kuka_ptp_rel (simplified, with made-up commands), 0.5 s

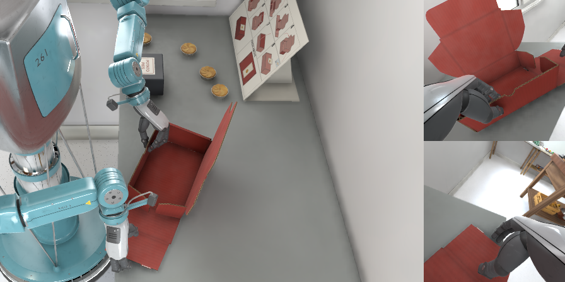R joints 9 27 -30 103 7 -95 125, 385 -261 814, 18 34 -92, 1 -94 -34, 60, tips 15 9 125, 21 84 125, 4 84 125. L joints 35 32 -81 113 6 -68 89, 348 37 849, -9 -27 -96, -100 3 8, 0, tips 17 -40 124, 28 -51 125, 5 -54 124. Torso joints 407. Base. Camera 567 -756 1956, -4 61 -79, 97 20 11

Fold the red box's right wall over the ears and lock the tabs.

R: PTP_REL {A1 -0.96, A2 1.11, A3 2.60, A4 1.38, A5 8.85, A6 4.99, A7 -2.44}
R: GRIP(49.1)
L: PTP_REL {A1 4.42, A2 -0.19, A3 3.36, A4 0.00, A5 13.27, A6 -2.57, A7 -4.11}
L: GRIP(0.4)
